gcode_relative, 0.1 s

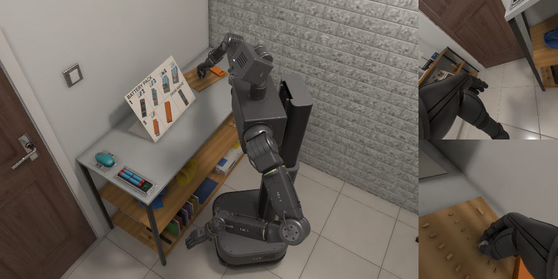R 204 -770 786, 1 0 -100, 76 -64 1, 4, tips 13 31 105, 20 48 106, 5 48 106, -8 34 52, -17 33 47. L 331 330 732, 0 0 -100, -100 0 0, 81, tips 13 10 103, 18 -89 104, 3 -89 105, -11 -90 102, -24 -88 86. Base. Camera 349 996 2116, -7 -67 -74, -99 12 -1

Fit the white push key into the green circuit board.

T1 G91 G1 X-2.1 Y3.2 Z11.4 A0.3 B0.5 C0.0 S0.0
T1 M100 (ring) 0.1 -0.1 -1.6
T1 M100 (little) -0.3 0.0 -1.6
